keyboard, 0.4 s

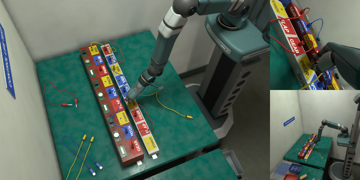R -27 1162 698, -29 95 5, -71 -18 -68, 1, tips 10 32 124, 17 52 126, 6 45 63. Base. Camera 1226, 0 83 55, 100 0 0

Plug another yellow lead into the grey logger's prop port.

> a1 f5 s1 x1 thumb -1 4 -1 index 1 -3 -2
